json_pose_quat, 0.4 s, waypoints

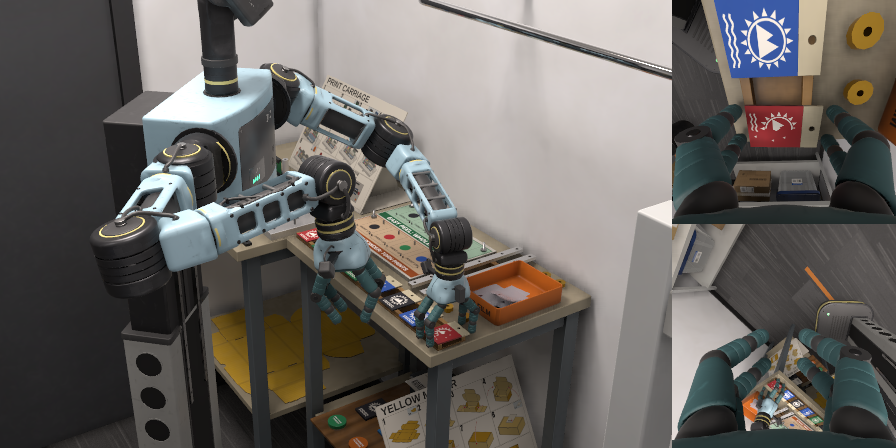R 364 -300 287, 17 0 -98, -98 0 -17, 30, tips 19 -23 131, 19 23 131, -19 23 131, -19 -23 131. L 470 99 11, 0 0 -100, 74 67 0, 88, tips 19 52 131, 19 -52 131, -19 -52 131, -19 52 131. Base. Camera 636 -1456 1018, -22 87 -44, 97 24 -2
{"right": {"position": [0.364, -0.300, 0.287], "rotation": [0.062, -0.706, 0.703, -0.062], "gripper": 0.030, "thumb": [0.019, -0.023, 0.131], "index": [0.019, 0.023, 0.131], "middle": [-0.019, 0.023, 0.131], "ring": [-0.019, -0.023, 0.131]}, "left": {"position": [0.470, 0.099, 0.011], "rotation": [0.001, -0.406, -0.914, 0.001], "gripper": 0.088, "thumb": [0.019, 0.052, 0.131], "index": [0.019, -0.052, 0.131], "middle": [-0.019, -0.052, 0.131], "ring": [-0.019, 0.052, 0.131]}, "base": [0.000, 0.000, 0.000]}

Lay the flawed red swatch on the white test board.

{"right": {"index": [0.019, 0.024, 0.131]}, "left": {"position": [0.469, 0.099, 0.011], "gripper": 0.061, "thumb": [0.019, 0.045, 0.132], "index": [0.019, -0.047, 0.131], "middle": [-0.019, -0.048, 0.130], "ring": [-0.019, 0.048, 0.130]}, "base": [0.000, 0.000, -0.001]}
